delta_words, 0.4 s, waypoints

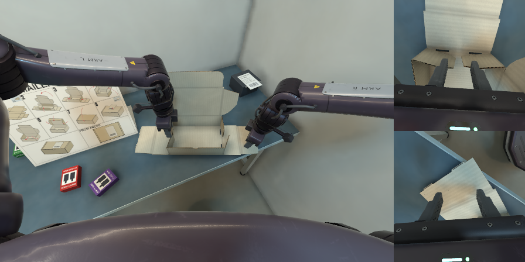R 223 567 341, -2 98 17, -51 14 -85, 60. L -115 542 369, 1 100 1, 1 -1 100, 40. Base. Head 0 56. Camera 1420, 0 83 56, 100 0 0

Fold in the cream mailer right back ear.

R left 54 down 17 near 33 tipnear 2 ccw 27 tipleft 9 L left 6 down 17 away 1 tipnear 1 ccw 1 tipleft 1 open 4 B500500500
